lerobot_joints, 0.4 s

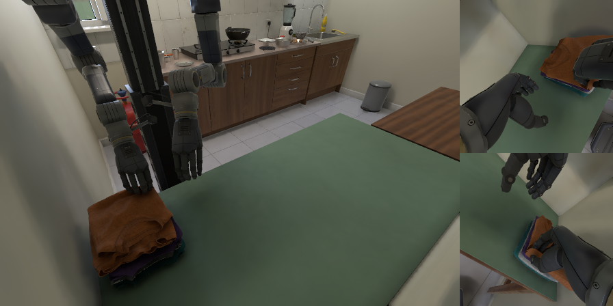R joints 12 -37 -12 106 -9 -24 -2, 320 -161 888, 15 -4 -99, 99 5 15, 5, tips 16 39 123, 21 59 125, 5 59 124, -13 56 122, -28 58 110. L joints 3 4 -47 98 -7 -65 17, 385 -48 957, 0 0 -100, -87 49 0, 64, tips 15 -7 124, 21 -86 125, 4 -86 125, -13 -86 122, -27 -89 109. Torso joints 769. Base. Camera 838 -180 1354, -67 42 -61, 54 84 -2
{"right_j1.pos": 11.9, "right_j2.pos": -36.8, "right_j3.pos": -12.3, "right_j4.pos": 105.8, "right_j5.pos": -9.4, "right_j6.pos": -24.0, "right_j7.pos": -1.9, "right_grip.pos": 5, "right_thumb_x.pos": 16.0, "right_thumb_y.pos": 39.0, "right_thumb_z.pos": 122.6, "right_index_x.pos": 20.8, "right_index_y.pos": 59.3, "right_index_z.pos": 124.8, "right_middle_x.pos": 4.5, "right_middle_y.pos": 59.2, "right_middle_z.pos": 124.2, "right_ring_x.pos": -12.8, "right_ring_y.pos": 56.5, "right_ring_z.pos": 122.3, "right_little_x.pos": -27.7, "right_little_y.pos": 57.6, "right_little_z.pos": 109.6, "left_j1.pos": 3.1, "left_j2.pos": 3.6, "left_j3.pos": -46.9, "left_j4.pos": 98.1, "left_j5.pos": -7.4, "left_j6.pos": -64.7, "left_j7.pos": 16.6, "left_grip.pos": 67, "left_thumb_x.pos": 14.5, "left_thumb_y.pos": -7.2, "left_thumb_z.pos": 124.1, "left_index_x.pos": 21.3, "left_index_y.pos": -86.2, "left_index_z.pos": 125.4, "left_middle_x.pos": 4.0, "left_middle_y.pos": -86.2, "left_middle_z.pos": 125.1, "left_ring_x.pos": -12.6, "left_ring_y.pos": -86.4, "left_ring_z.pos": 122.0, "left_little_x.pos": -27.3, "left_little_y.pos": -88.5, "left_little_z.pos": 109.3, "t1.pos": 769.5, "forward.pos": 0.0, "left.pos": 0.0, "turn_left.pos": 0.0}

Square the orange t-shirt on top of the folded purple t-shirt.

{"right_j1.pos": 11.1, "right_j2.pos": -37.9, "right_j3.pos": -11.9, "right_j4.pos": 106.2, "right_j5.pos": -9.1, "right_j6.pos": -23.4, "right_j7.pos": -2.2, "right_grip.pos": 0, "right_thumb_x.pos": 16.8, "right_thumb_y.pos": 50.1, "right_thumb_z.pos": 118.5, "right_index_x.pos": 20.9, "right_index_y.pos": 52.0, "right_index_z.pos": 122.6, "right_middle_x.pos": 4.6, "right_middle_y.pos": 56.5, "right_middle_z.pos": 123.1, "right_ring_x.pos": -12.5, "right_ring_y.pos": 55.9, "right_ring_z.pos": 121.3, "right_little_x.pos": -27.6, "right_little_y.pos": 57.6, "right_little_z.pos": 109.6, "left_j1.pos": 3.1, "left_j2.pos": 3.6, "left_j3.pos": -46.9, "left_j4.pos": 98.1, "left_j5.pos": -7.4, "left_j6.pos": -64.7, "left_j7.pos": 16.6, "left_grip.pos": 67, "left_thumb_x.pos": 14.7, "left_thumb_y.pos": -7.7, "left_thumb_z.pos": 123.8, "left_index_x.pos": 21.3, "left_index_y.pos": -86.2, "left_index_z.pos": 125.5, "left_middle_x.pos": 4.0, "left_middle_y.pos": -85.8, "left_middle_z.pos": 125.1, "left_ring_x.pos": -12.5, "left_ring_y.pos": -86.6, "left_ring_z.pos": 122.0, "left_little_x.pos": -27.1, "left_little_y.pos": -88.1, "left_little_z.pos": 109.3, "t1.pos": 769.5, "forward.pos": 0.0, "left.pos": 0.0, "turn_left.pos": 0.0}
